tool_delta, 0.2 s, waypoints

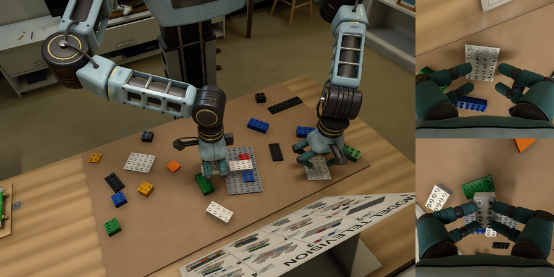R -16 614 429, 0 100 -1, -15 1 99, 20, tips 19 -18 109, 19 18 109, -19 18 110, -19 -18 109. L 271 639 455, 0 100 0, -99 0 -10, 35, tips 19 26 110, 19 -26 110, -19 -26 110, -19 26 110. Base. Camera 682, -4 75 66, 100 5 0

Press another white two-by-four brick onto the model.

R442561499499499505485t500510493i500484489m500484488r500515489 L501489507500500509501t500500500i500500500m500500500r500500500
